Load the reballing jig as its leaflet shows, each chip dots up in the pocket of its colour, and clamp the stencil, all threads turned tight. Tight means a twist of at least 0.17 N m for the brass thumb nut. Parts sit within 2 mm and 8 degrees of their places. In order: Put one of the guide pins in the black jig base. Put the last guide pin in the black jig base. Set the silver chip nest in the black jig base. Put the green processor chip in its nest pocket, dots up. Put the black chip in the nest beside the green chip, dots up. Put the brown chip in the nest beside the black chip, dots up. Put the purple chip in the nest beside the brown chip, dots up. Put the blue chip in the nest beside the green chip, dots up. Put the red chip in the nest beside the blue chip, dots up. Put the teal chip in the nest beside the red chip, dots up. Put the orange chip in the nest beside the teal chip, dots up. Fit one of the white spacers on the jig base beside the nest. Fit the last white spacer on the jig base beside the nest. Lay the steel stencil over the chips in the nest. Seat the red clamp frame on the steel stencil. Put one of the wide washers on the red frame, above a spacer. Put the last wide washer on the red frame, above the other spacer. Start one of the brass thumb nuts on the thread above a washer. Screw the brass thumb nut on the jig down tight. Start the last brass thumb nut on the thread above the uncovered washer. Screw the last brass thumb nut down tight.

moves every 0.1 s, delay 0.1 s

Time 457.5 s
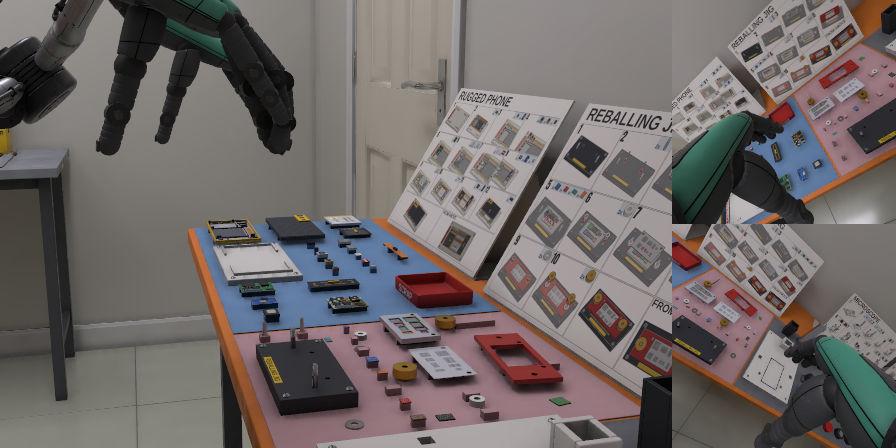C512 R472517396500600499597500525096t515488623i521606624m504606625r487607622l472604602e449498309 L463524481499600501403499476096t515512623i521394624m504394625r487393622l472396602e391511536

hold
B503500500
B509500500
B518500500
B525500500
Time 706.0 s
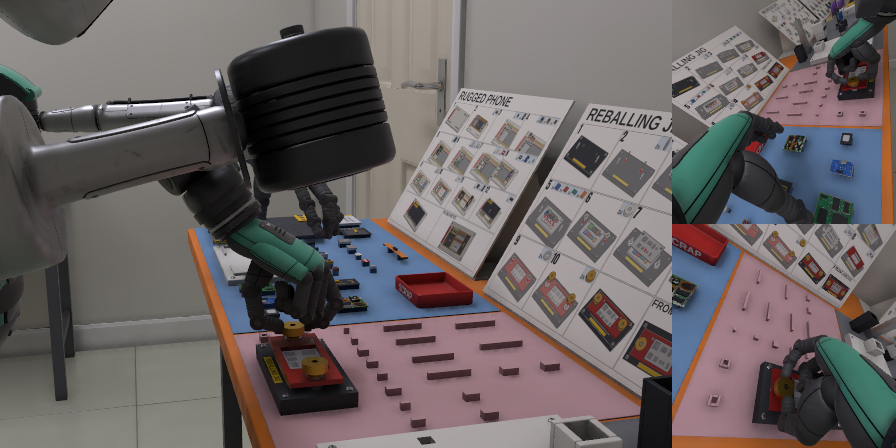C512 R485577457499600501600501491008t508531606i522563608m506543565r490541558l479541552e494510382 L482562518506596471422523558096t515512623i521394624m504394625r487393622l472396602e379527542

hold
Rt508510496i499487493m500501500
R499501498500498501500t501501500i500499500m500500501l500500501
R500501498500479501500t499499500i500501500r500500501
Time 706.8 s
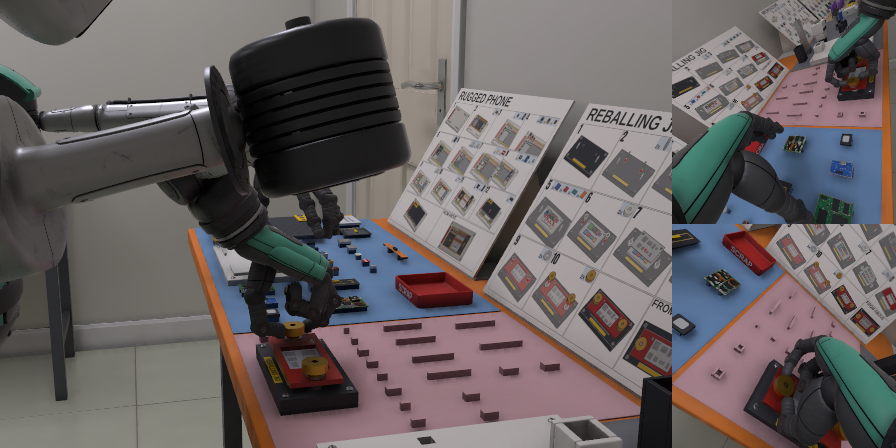C512 R485578457498600500591501541011t508529606i521566609m506543564r490541558l478541552e496510368 L482562517507595471422523558096t515512623i521394624m504394625r487393622l472396602e379527542

R500498501501447500500t506496500i498504499m500500506r500500504l501498503
R501498500502465500500t507497500m500500506r500499503l500499502
Rt506499500i497500500m500500506l500498503
Rt504500500m500500504r499500502
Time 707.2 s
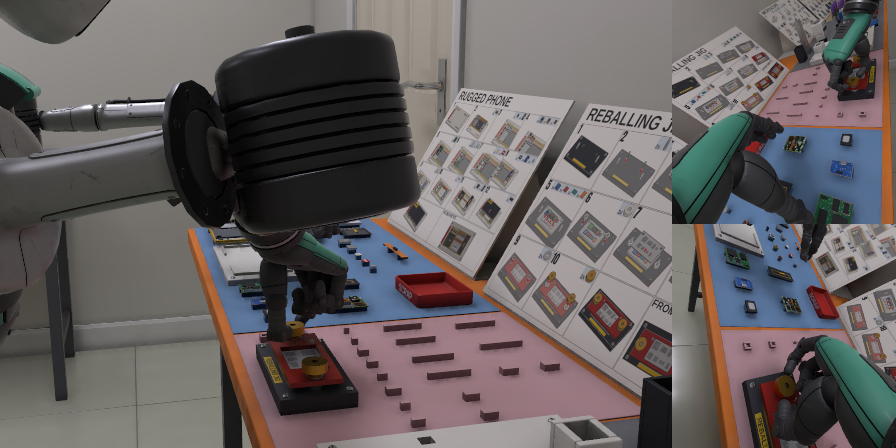C512 R485578457499600499543501590018t513524606i519570608m506543569r491541561l479539555e496512353 L482562517507596471422523558096t515512623i521394624m504394625r487393622l472396602e379527542

Rr500500502l501499503
Rt502502500i500498500m500501502r500500505l500501503
R500499500500499500500t501505500i500495500l500501503
Ri500495500m500500501
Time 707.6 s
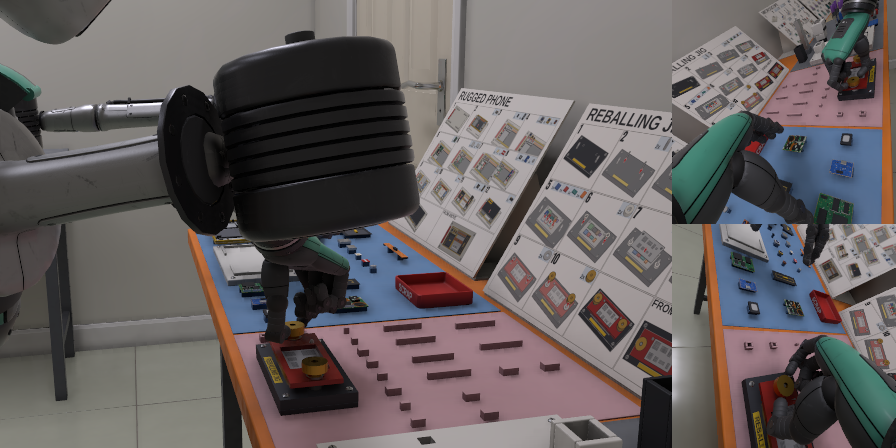C512 R486578457499600500542500591017t516524606i517570608m506543574r490540564l479538558e495512352 L482562517507596471422523558096t515512623i521394624m504394625r487393622l472396602e379527542

Ri500495500
R499500500i500499500
Rt500500499i501497498r500500499
R499500500500502500500t501507496i502490495m500500497r500500497l501500498
R499500500500516500500t502514493i503483491l501500497
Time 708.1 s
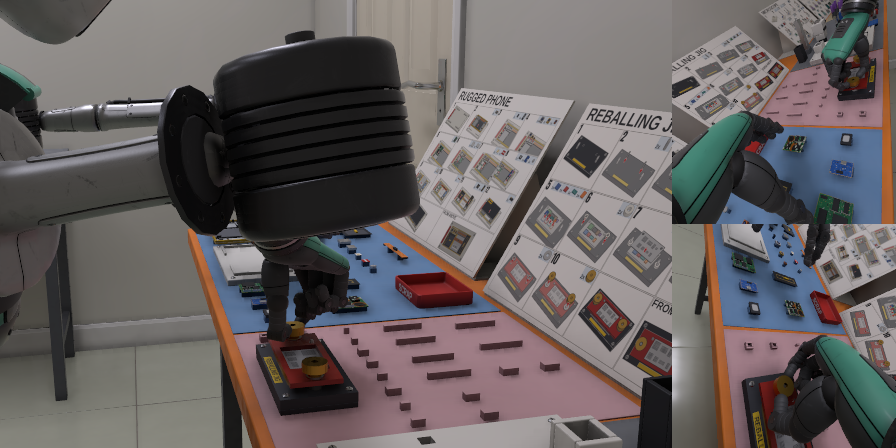C512 R486577457499600500541500591011t517528606i518565608m506543574r490540566l478539560e496512352 L482562517507596471422523558096t515512623i521394624m504394625r487393622l472396602e379527542

R499500499500532500500t502516493i503483491m500500497r500500497e501494521
R499500499500541500500t503518492i504481490m500500497r500500497l501500497
R499500499500543500500m500500497e500493536
R499500498499544500500t507518492m500500497r500500497l500500498
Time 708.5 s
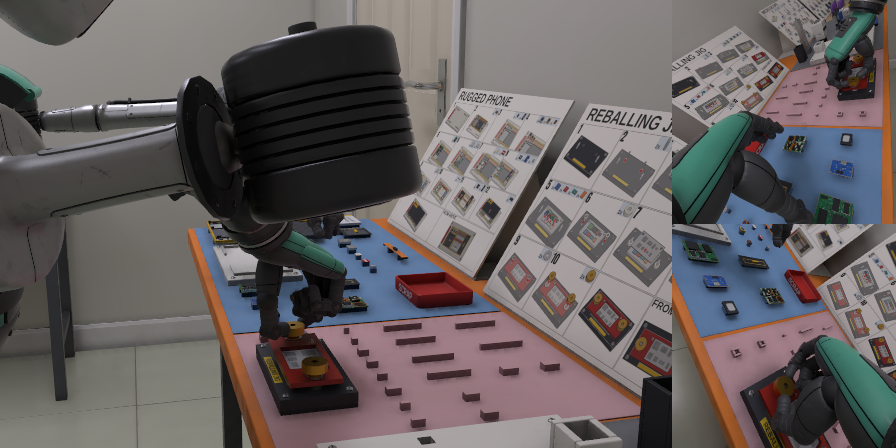C512 R485578457498600501572501569009t513529606i518564608m506543571r490540563l479539557e496511359 L482562517506596471422523558096t515512623i521394624m504394625r487393622l472396602e379527542

R500500497499544500500t509518491m500500497r500500497l500500498
R500501496499544500500e495503541
R498501499500542500500m500500497r499501497l500501498e493504540
R498500501499528499500
